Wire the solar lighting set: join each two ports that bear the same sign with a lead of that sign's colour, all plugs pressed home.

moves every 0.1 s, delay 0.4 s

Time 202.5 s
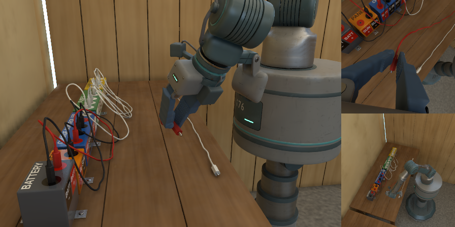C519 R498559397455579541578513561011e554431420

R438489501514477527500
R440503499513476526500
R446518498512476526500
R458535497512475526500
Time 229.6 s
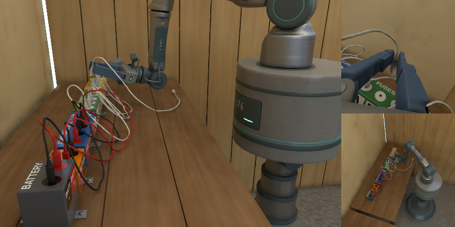C519 R428555514412475460462488592011e502479531

hold
hold
hold
R502500498
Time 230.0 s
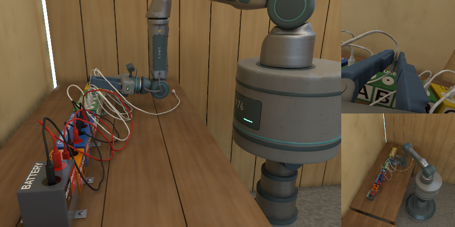C519 R426566516404484477477501597011e498483526

R502500497
hold
hold
hold
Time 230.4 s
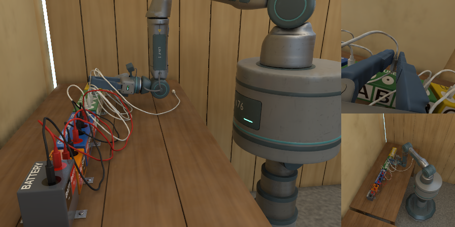C519 R425566516404484477476501597011e498483526

R502505499
R502510499
R502512499
R502510500
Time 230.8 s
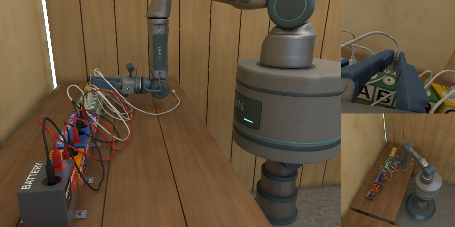C519 R426566515404484477476501597011e498483525

R510507500
R515505503
R507503509
R492501513
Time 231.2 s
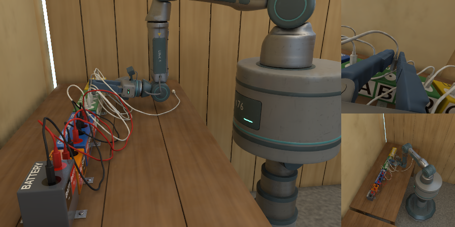C519 R426569515404484477476501597011e498486526

R482500506
R481500495
R493500487
R506500485
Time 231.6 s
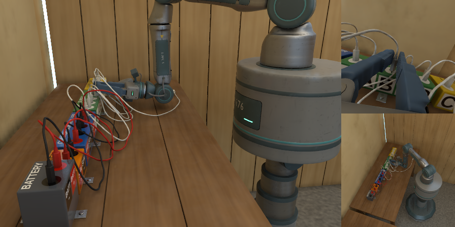C519 R429571518404484477476501597011e498488528

R512500490
R512500495
R514500500
R515500502
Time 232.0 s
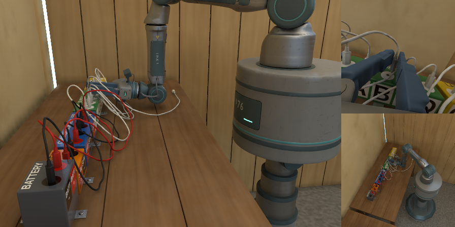C519 R423571516404484477476501597011e497489526

R503498503
R490498502
R488499500
hold
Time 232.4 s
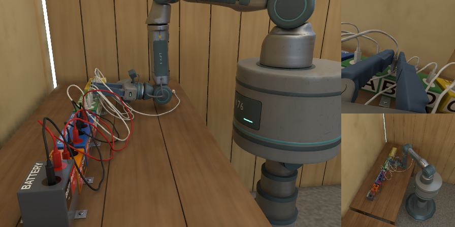C519 R428571514404484477477501597011e497488525

R501502500
R502503500
R501506500
R501507500
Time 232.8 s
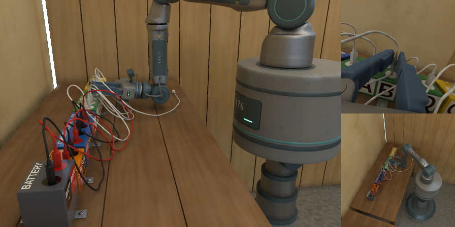C519 R426570515404484477476501597011e497488526

R502509500
R503511500500500499500
R503513500500500498500
R502514500501500497500
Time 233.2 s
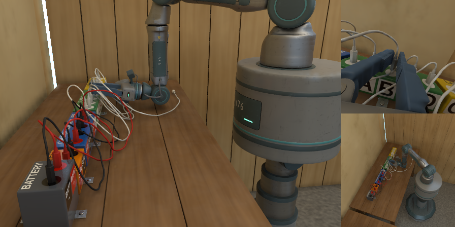C519 R426572515404484477476501597011e497489526

R502512500
hold
hold
hold
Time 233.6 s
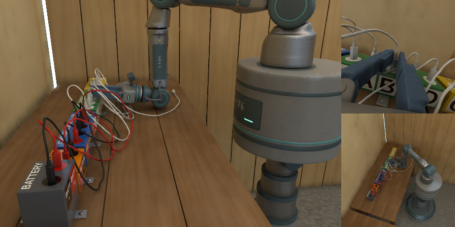C519 R426574515404483477476502597011e497492526

R502507499
R501504499501500499510
R501503499500500500509
hold
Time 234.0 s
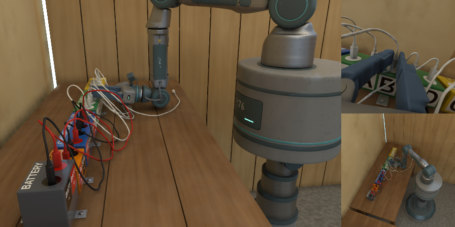C519 R426574515404484476476502597011e497492526

hold
hold
hold
R514498503501500496500
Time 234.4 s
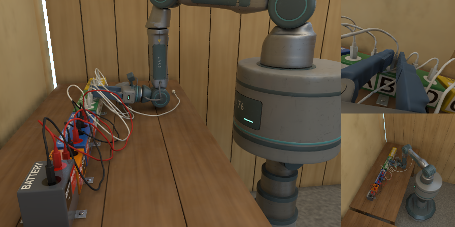C519 R426575515404484477476502597017e497492526

R526497506503499492497
R538494511508496491500
R544493514513492491500
R551490521518487491500
R555486526522484490500
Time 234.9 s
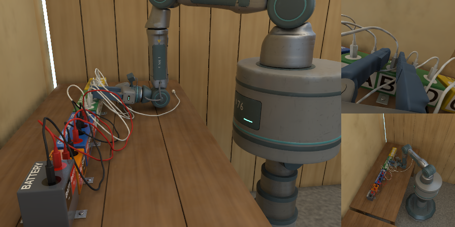C519 R427575516404486476476502597020e497491527

R555483533524483489500
R553483537525482488500
R550485542526482488500
R548486546527483489500
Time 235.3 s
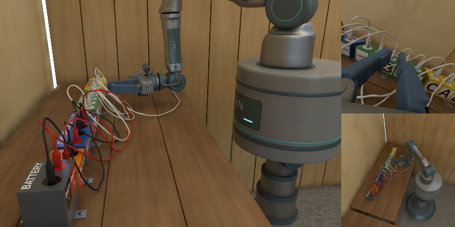C519 R444572521406503467467490594017e509476540

R546489550527483489500
R545493552527483488500
R543498555527483488500
R543503556527483488500
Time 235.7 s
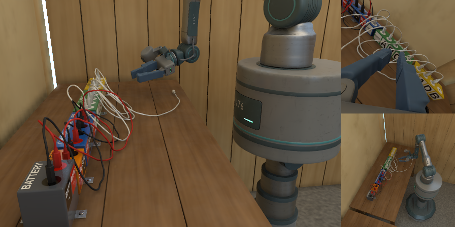C519 R465565536418531451443467575017e532454551

R542511557527483488500
R540518557527484487500
R537529553526484487500
R533537547525484487500
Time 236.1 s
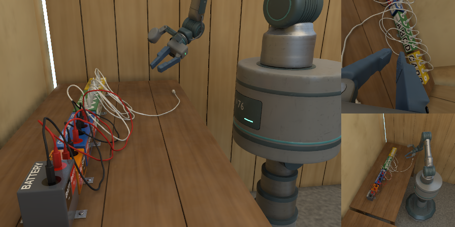C519 R483562557437560451423455544017e547440551

R523540534520486489500
R513535521515490492500
R506522509509495495500
hold
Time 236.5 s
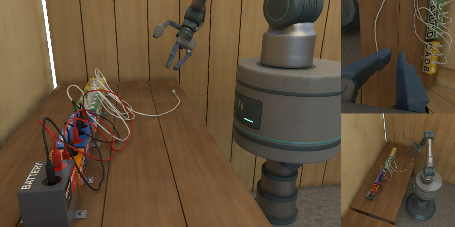C519 R499569579459584465409459508017e552438552

hold
hold
R496512486
R491523473
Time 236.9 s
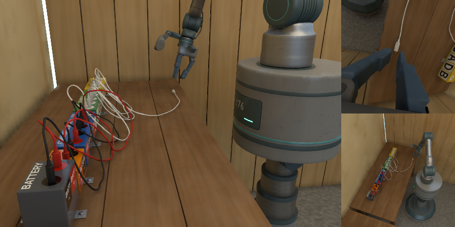C519 R505582589473594479406470487017e549444555

R490528470
R493525479
R498521490
R502517496
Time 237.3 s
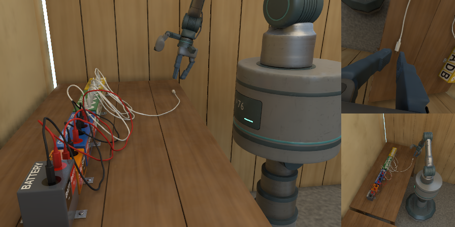C519 R505583588474594480405471486017e548444555

R503513500
R503510500500500500483
R503508500
hold
